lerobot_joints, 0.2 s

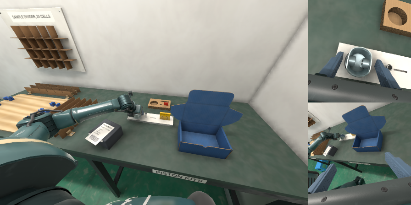R joints -17 58 71 134 -57 91 12, 280 -314 329, 54 67 -52, 56 -74 -37, 110. L joints 49 59 -59 104 -139 68 56, 549 333 42, 57 11 -82, 19 -98 0, 72. Torso joints 403. Base. Head 22 36. Camera 111 33 497, 76 30 -58, 37 -93 0
{"right_j1.pos": -16.7, "right_j2.pos": 58.0, "right_j3.pos": 70.9, "right_j4.pos": 134.0, "right_j5.pos": -56.8, "right_j6.pos": 90.8, "right_j7.pos": 11.5, "right_grip.pos": 100, "left_j1.pos": 49.1, "left_j2.pos": 59.1, "left_j3.pos": -59.1, "left_j4.pos": 104.1, "left_j5.pos": -139.3, "left_j6.pos": 68.2, "left_j7.pos": 56.4, "left_grip.pos": 65, "t1.pos": 402.6, "forward.pos": 0.0, "left.pos": 0.0, "turn_left.pos": 0.0, "pan.pos": 21.8, "tilt.pos": 35.5}

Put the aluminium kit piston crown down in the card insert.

{"right_j1.pos": -16.7, "right_j2.pos": 58.0, "right_j3.pos": 70.9, "right_j4.pos": 133.9, "right_j5.pos": -56.8, "right_j6.pos": 90.8, "right_j7.pos": 11.5, "right_grip.pos": 100, "left_j1.pos": 49.3, "left_j2.pos": 58.9, "left_j3.pos": -59.3, "left_j4.pos": 104.1, "left_j5.pos": -139.5, "left_j6.pos": 68.7, "left_j7.pos": 56.3, "left_grip.pos": 40, "t1.pos": 402.6, "forward.pos": -0.2, "left.pos": 0.0, "turn_left.pos": 0.0, "pan.pos": 21.8, "tilt.pos": 35.5}
